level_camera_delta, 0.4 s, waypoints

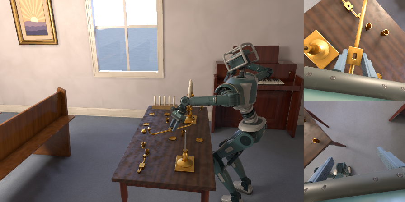R 751 649 2366, -32 91 27, 64 0 77, 110. L 116 738 1464, -45 87 -19, -41 -1 91, 34. Base. Camera 930, -1 34 94, 100 3 0

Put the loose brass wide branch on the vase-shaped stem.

R501500500 L527457447500448500466 B500500500
